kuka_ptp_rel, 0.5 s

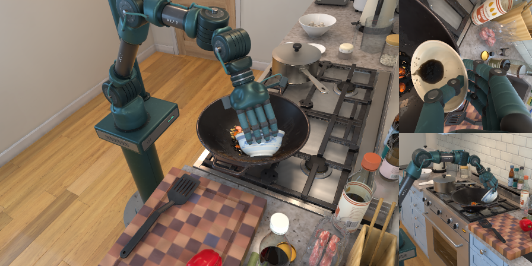R joints 7 28 76 18 44 31, 727 -171 1114, 47 -29 -84, 45 -73 50, 0, tips 0 -8 144, 35 2 144, 12 7 147, -12 7 146, -35 -2 144. Camera 925 -725 1655, -44 61 -66, 86 50 -10

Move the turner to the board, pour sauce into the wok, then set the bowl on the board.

PTP_REL {A1 6.36, A2 3.90, A3 -12.91, A4 -11.65, A5 17.99, A6 12.21}
